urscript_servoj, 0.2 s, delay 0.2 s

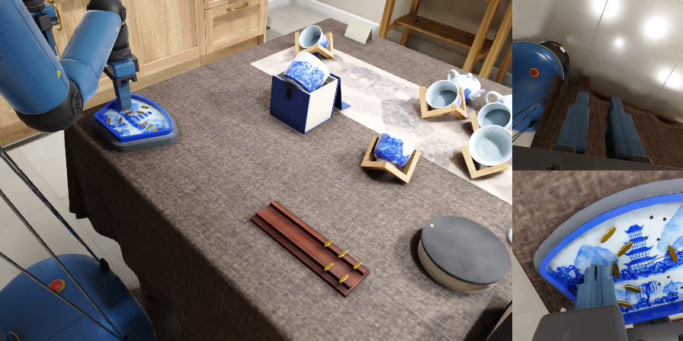R joints -45 15 86 0 -101 51, 394 103 821, 0 0 -100, -10 -99 0, 1. L joints 36 -6 117 0 -111 -114, 331 399 858, 0 0 -100, 98 21 0, 22. Torso joints 700. Base. Camera 22 -744 1383, 53 53 -66, 73 -68 4
servoj([-0.7929, 0.2579, 1.4980, 0.0007, -1.7558, 0.8948]) # right
rq_move(252) # right
servoj([0.6329, -0.0964, 2.0423, 0.0020, -1.9453, -1.9891]) # left
rq_move(195) # left
set_torso([0.700])
set_base([0.000, 0.000, 0.0000])

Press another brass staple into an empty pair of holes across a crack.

servoj([-0.7947, 0.2562, 1.4868, 0.0007, -1.7431, 0.8966]) # right
rq_move(255) # right
